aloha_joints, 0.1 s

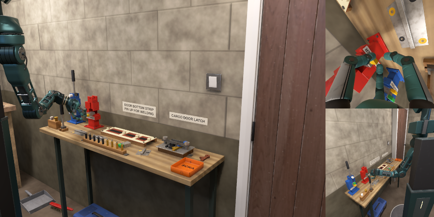R joints -93 17 87 -63 -82 -75, 205 504 106, 35 51 -78, -93 15 -32, 26, tips 0 -20 153, 18 10 153, -20 12 153. Torso joints 762. Base. Camera 907 -1239 577, -8 97 -23, 100 8 -1
[-1.628, 0.303, 1.527, -1.108, -1.435, -1.304, 0.18, 0.000, -0.020, 0.153, 0.018, 0.010, 0.153, -0.020, 0.012, 0.153, 0.762, 0.000, 0.000, 0.000]

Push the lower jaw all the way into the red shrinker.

[-1.668, 0.233, 1.521, -1.230, -1.375, -1.110, 0.11, 0.000, -0.015, 0.153, 0.013, 0.007, 0.153, -0.016, 0.009, 0.153, 0.762, 0.000, 0.000, 0.000]
